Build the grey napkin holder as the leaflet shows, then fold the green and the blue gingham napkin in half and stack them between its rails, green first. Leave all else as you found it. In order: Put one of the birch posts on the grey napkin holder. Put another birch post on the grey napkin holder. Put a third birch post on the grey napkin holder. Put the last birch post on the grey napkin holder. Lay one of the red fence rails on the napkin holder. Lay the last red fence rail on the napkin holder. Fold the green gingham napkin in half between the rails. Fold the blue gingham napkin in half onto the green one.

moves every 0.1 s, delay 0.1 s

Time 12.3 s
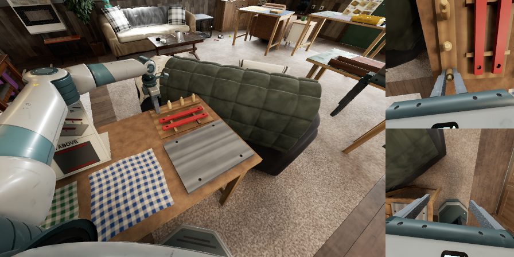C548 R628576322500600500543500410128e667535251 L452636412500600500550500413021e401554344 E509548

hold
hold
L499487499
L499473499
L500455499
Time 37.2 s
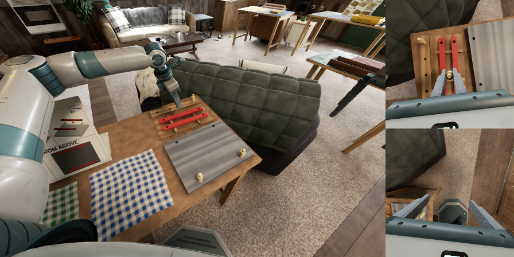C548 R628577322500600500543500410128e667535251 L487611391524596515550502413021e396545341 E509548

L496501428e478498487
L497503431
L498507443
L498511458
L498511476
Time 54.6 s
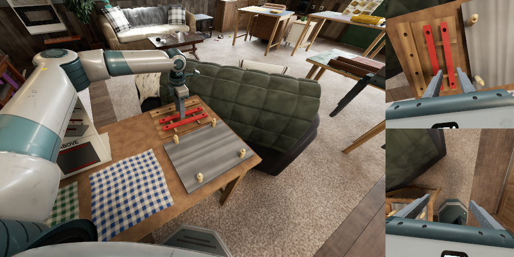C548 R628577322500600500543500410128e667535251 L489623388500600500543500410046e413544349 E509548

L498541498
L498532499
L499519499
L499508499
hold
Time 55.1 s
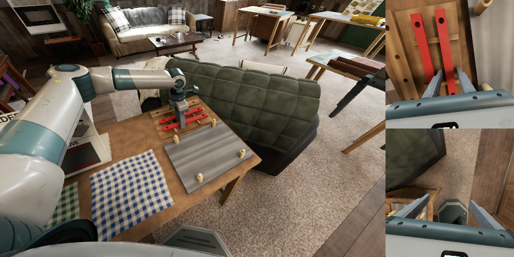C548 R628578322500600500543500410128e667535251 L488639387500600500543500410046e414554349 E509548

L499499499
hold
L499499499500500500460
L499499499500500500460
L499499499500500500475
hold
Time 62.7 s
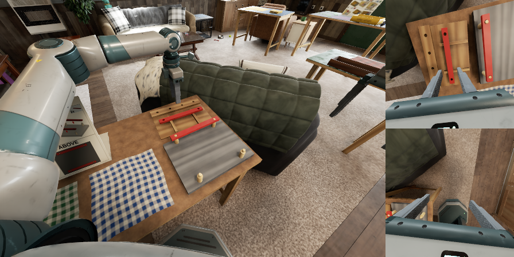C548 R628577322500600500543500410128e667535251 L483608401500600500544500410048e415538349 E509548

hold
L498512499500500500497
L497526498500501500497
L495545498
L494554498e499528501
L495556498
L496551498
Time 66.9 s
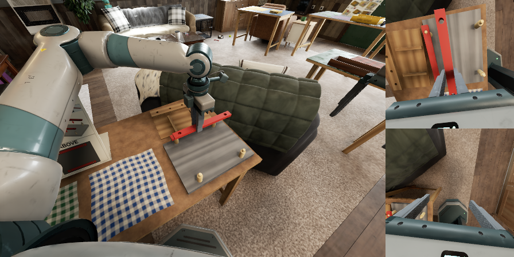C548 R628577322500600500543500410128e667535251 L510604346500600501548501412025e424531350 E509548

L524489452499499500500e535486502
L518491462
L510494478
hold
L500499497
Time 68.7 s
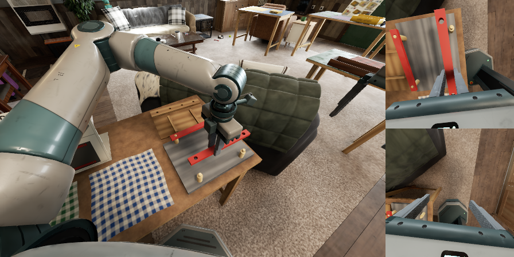C548 R628577322500600500543500410128e667535251 L525609322500600500549500413025e447531352 E509548

L504533492500500499500
L500527497
L499521499
L499517499
L499514499
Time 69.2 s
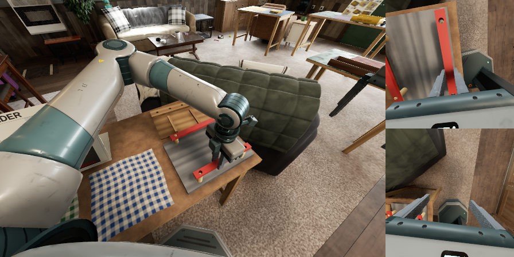C548 R628577322500600500543500410128e667535251 L528623318500600500549500413025e453541353 E509548

L499513500
hold
L499504499
L499502499
hold
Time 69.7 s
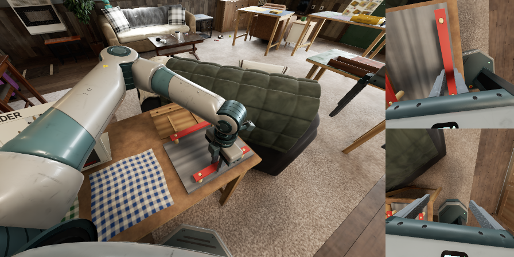C548 R628577322500600500543500410128e667535251 L528627318500600500549500413025e453544354 E509548

hold
L499501499500500500523
hold
L499499500
hold
hold
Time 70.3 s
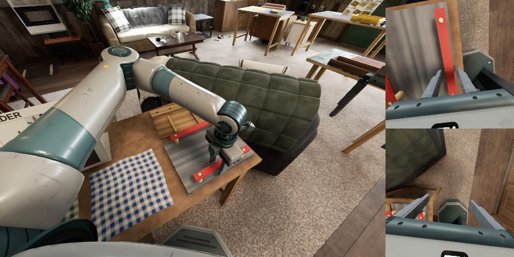C548 R628577322500600500543500410128e667535251 L528628318500600500549500413048e453544353 E509548

L499499499
hold
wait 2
R485499500500501500460 L499487499500500500497
R469499501500503500460 L498474499500500500497
R449500503500504500460 L494458500e492470498
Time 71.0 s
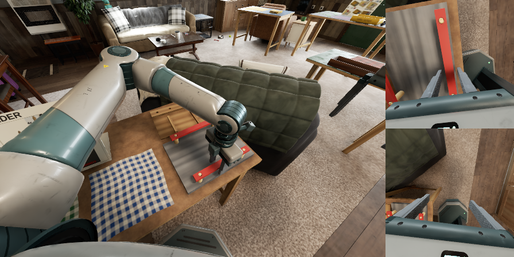C548 R627577322500600500543500410120e667535251 L528627318500600500549500413047e453544353 E509548

R438500504500505500460 L485452501500502500500e483465497
R431500505500506500466 L469458504500504500500
R429500505500506500500 L454469507500506500500
R428500505500506500500e475483549 L443480509500507500500
R428501505500506501500 L438484510500507500500
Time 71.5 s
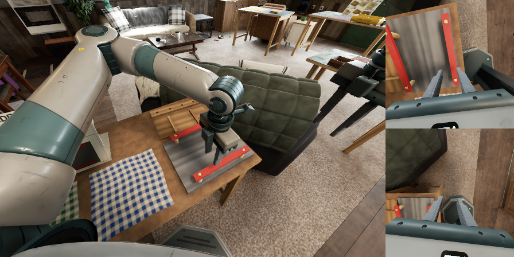C548 R603578325501600500536500407046e661530267 L520610319500600500546500411045e442531353 E509548

R429500505500506501500 L438485510500508500500
R430501504500506501500 L439485510500508500500
R429501505500506501500e459483551 L439485509500508501500
R429501504500506501500 L438486510500508501500
R429500505500506501500 L438486510500508501500
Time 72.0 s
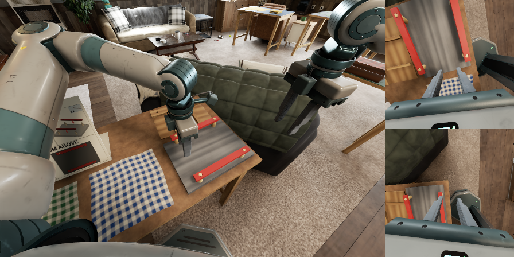C548 R573578327501600500527500404046e647523289 L495604324501600500535500406045e413529347 E509548

R429500505500506501500 L438486509500508501500
R429501505500507501500 L439485509500507501500e435501462
R430501505500507500500 L439485509500507501500e437502458
R431501504501506500500 L439485510500507501500e440504455
R431500504501506501500 L440485509500508501500e445508454
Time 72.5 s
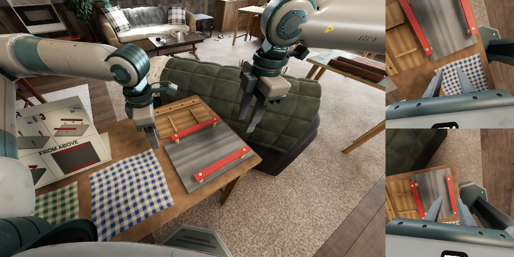C548 R543579330501600499518499402046e625516309 L468598329501600500524500403045e384530332 E509548

R431501504501506501500 L440485510500508501500e448510452
R431501505500506501500 L440485510500508501500e453511451
R431501505500506501500 L440485510500508501500e459512452
R431501505501506501500 L440485509500508501500e463511452
R431501505501506501500 L440485509501508501500
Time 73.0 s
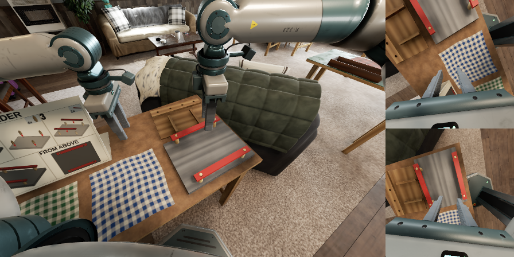C548 R513579333501600499509499400046e597512322 L442592334501600500513500401045e361534310 E509548

R432501504501506501500 L440485509501507501500
R432501504501506501500 L441485509500507501500
R432501505501506501500e431499504 L441485510500508501500
R432501505501506501500 L442485510500508501500
R435501505501506501500 L444486509501507501500
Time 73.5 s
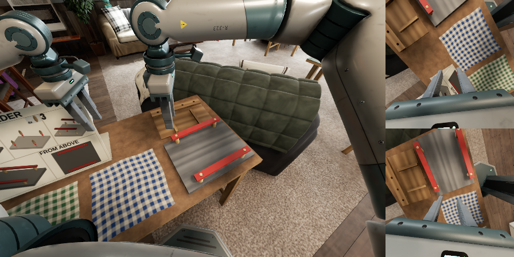C548 R484580335501600500499500400046e568511327 L417586338501600500501500400045e349539291 E509548

R444500504501505501500 L453488507501506501500
R458500503501504501500 L465490505501505501500
R476499501 L481493503
hold
hold
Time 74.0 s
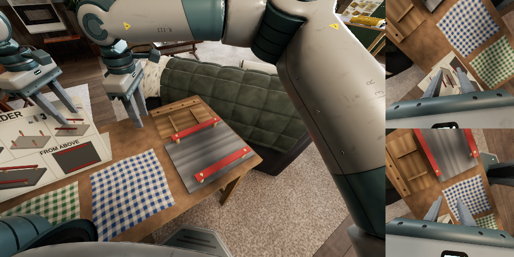C548 R461581337501600500492500400046e546512326 L398582342501600500492500400045e346542281 E509548

hold
hold
R500499499
L500499499
B499500503
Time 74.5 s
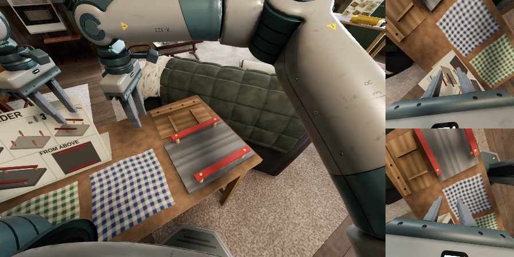C548 R461581337500600500492500400046e545512326 L397581342500600500492500400045e345542281 E509548

B498501513
B495502527
B492502542
B489503554
B487503565
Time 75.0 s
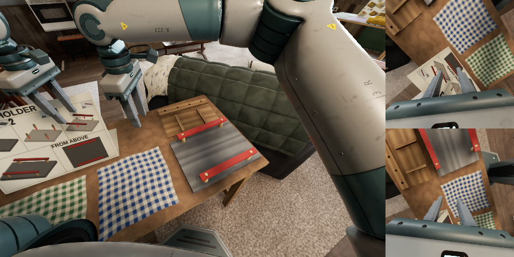C548 R460581337500600500492500400046e545512325 L397581342500600500492500400045e345542280 E509548

B485504572
B485504577
B485504579
B485503578
B485503573
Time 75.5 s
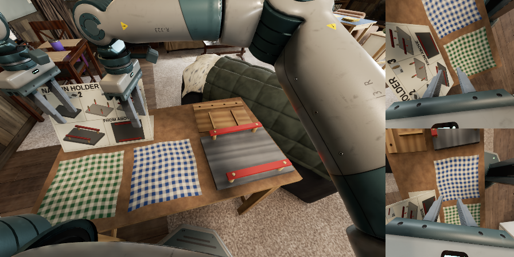C548 R461581337500600500492500400046e545512326 L397581342500600500492500400045e345542281 E509548

B487503565
B489503555
B492502543
B495502528
B498501513
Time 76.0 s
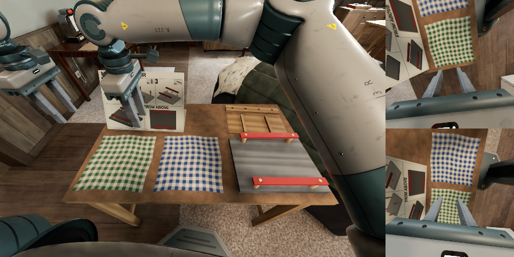C548 R461581337500600500492500400046e546512326 L398581342501600501492501400045e346542282 E509548

hold
hold
hold
hold
hold
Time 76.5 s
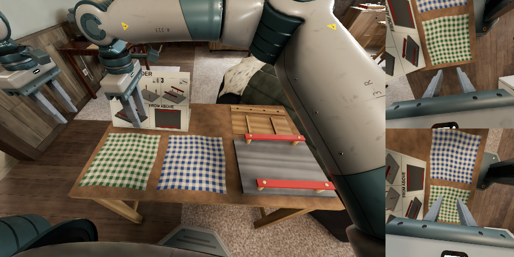C548 R461581337500600500492500400046e545512326 L397581342500600500492500400045e345542281 E509548

hold
hold
R501513499 L501512498
R500528498 L500528497
R499547497500499500500 L499547496500499500500
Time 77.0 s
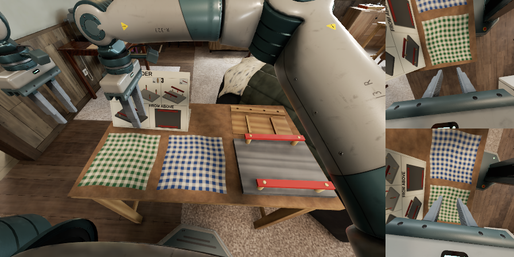C548 R460582337500600500492500400046e545512326 L397582342500600500492500400045e345542281 E509548

R498558497 L498558496
R498564497 L498564495500499500500
R499564497500499500500 L499563495500499500500
R499554497 L499553495
R500542497 L499540496
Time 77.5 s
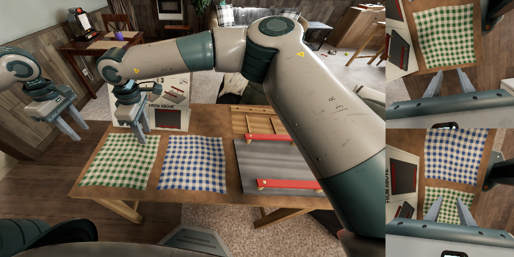C548 R460606337500600500493500400046e544526329 L396606341500600500493500400045e343547275 E509548

R500524498500499501500 L500523498
hold
L501502499
R501499499
hold
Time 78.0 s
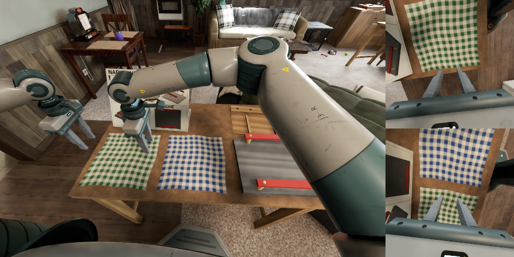C548 R459617336500600500495500400046e543533331 L396617340500600500494500400045e343549274 E509548

hold
hold
L502498499
L503498498
hold
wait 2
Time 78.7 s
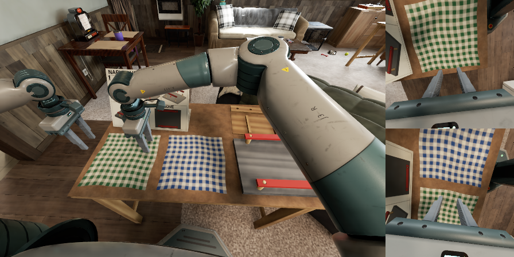C548 R459617336500600500495500400046e543533331 L396617340500600500494500400045e343549274 E509548

R502499499
hold
hold
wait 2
R499512498 L500512499
R498526497500501500500 L499526499
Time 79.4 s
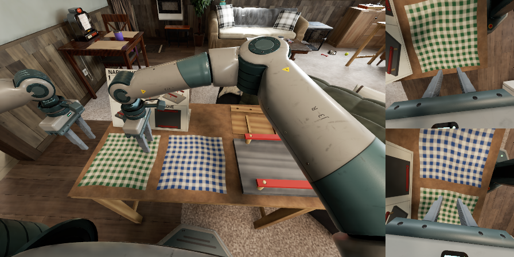C548 R460617336500600500495500400046e543533331 L397617340500600500494500400045e343549274 E509548

R497541496 L497540499
R497546497501501500500 L497545499
R498544497501501500500 L498544499501501500500
R499539498 L499539499
R500530498 L500530499
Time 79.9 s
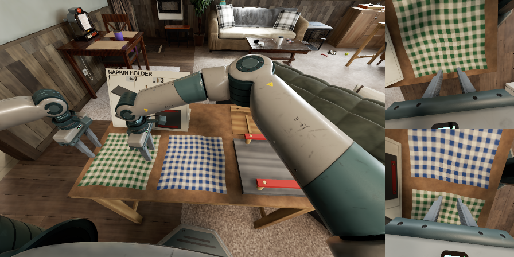C548 R458634335500600500493500400046e540542331 L395634340500600500493500400045e343550275 E509548

R501522498 L501522499
R501516499 L501516499
R501512499 L501512498
R501508499 L501507499
L500504499500500500497
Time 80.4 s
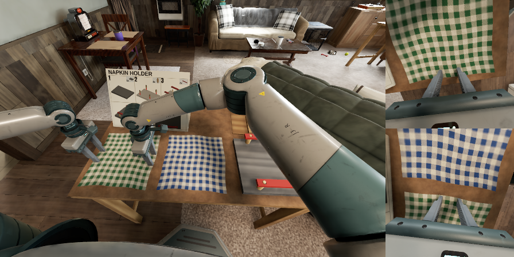C548 R458643336500600500493500400046e539549331 L395643340500600500493500400045e344552276 E509548

R501504499500500500497 L500504499500500500496
hold
hold
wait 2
R501504500500500500494 L500504500500500500494
hold
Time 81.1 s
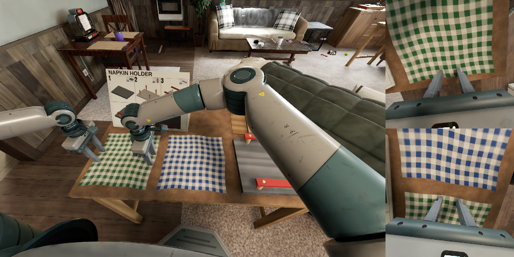C548 R458643336500600500493500400044e538549332 L395643340500600500493500400042e343552277 E509548

R501504500500500500494 L501504500500500500494
hold
R501504499500500500494 L501504499500500500494
hold
R501504499500500500494 L500503499500500500494
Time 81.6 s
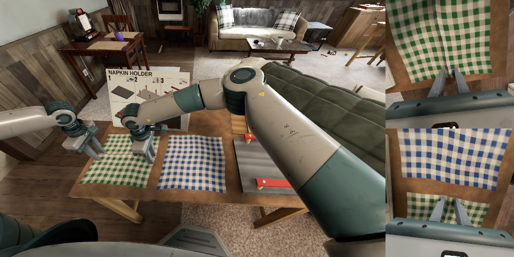C548 R458643336500600500493500400030e538549332 L395643341500600500493500400029e344552278 E509548

hold
R501504499500500500494 L500504499500500500494
hold
R501504500500500500494 L500504499500500500494
hold
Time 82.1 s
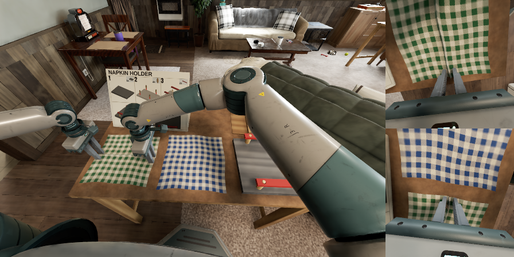C548 R458643336500600500493500400020e538549332 L395643341499600500493500400020e343552278 E509548

R501504500500500500494 L500504499500500499494
hold
R501504499500500500497 L500504499500500500497
hold
R501504499500500500497 L500504499500500500497
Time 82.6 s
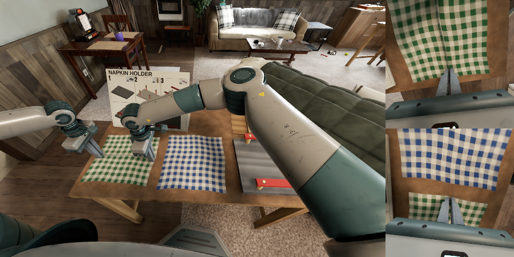C548 R458643336500600500493500400007e538549332 L395643341500600500493500400005e343552277 E509548

hold
R501504499
hold
R501504499500500500497
L500504499500500500504
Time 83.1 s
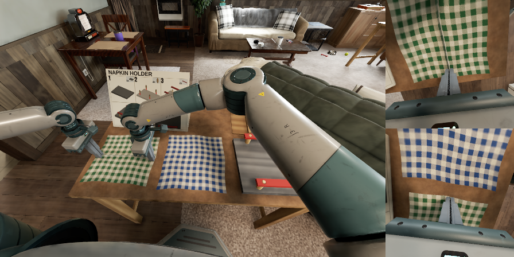C548 R458643336500600500493500400002e538549332 L395643341500600500493500400002e343552277 E509548

hold
R501504499500500500504
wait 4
R501490499500500500490 L500489499500500500490
R501475499 L500475499
R501457499 L501457499
R502447498 L502447497
R502444498 L502443497
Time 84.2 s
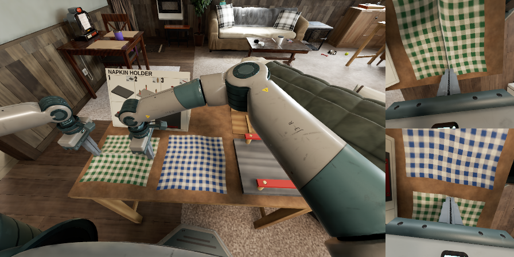C548 R458637335500600500493500400002e540544331 L395637340500600501493501400002e343551274 E509548

R501444499 L501443498
R500442499 L500442499
R500439499e501464494 L501440499
R503437498e502462493 L503437499
R507437497 L507437498
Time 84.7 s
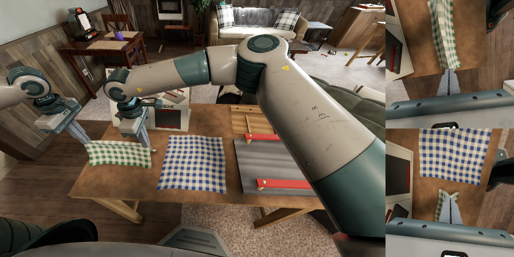C548 R458612336500600500493500400002e542530330 L395612340500600501493501400002e343548273 E509548

R520442496 L520441496e507488521
R534450494 L535450493e510485529
R551466492 L552466491e513483537
R563482490 L563482489e517483543
R570494488 L569493488e521482547
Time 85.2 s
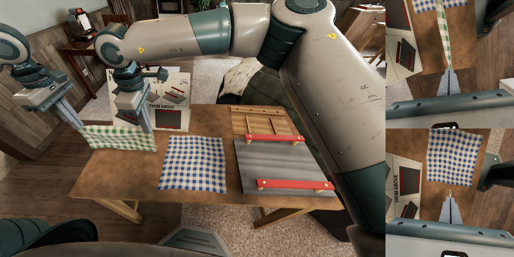C548 R468590334500600501493501400002e553515328 L405590338500600501493501400002e346544282 E509548

R571498487 L571498488e526482551
R571500487 L571500487
R571501487 L571500487
R571501488 L572501487
R571501488 L572501487499499499500
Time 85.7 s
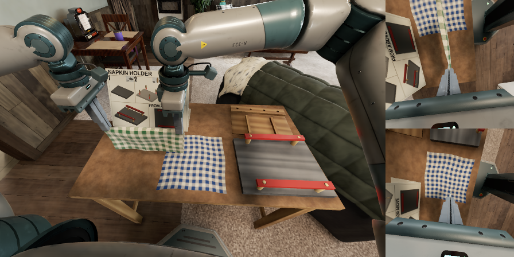C548 R497587329499600501493501400002e582512326 L434587333499600501493501400002e357535304 E509548

R571501488 L573501487
R571500487499499499500e567505475 L572500487e559480555
R571500487e567505471 L572501487
R572500487e566507466 L572501487
R572500487e566511462 L573501487
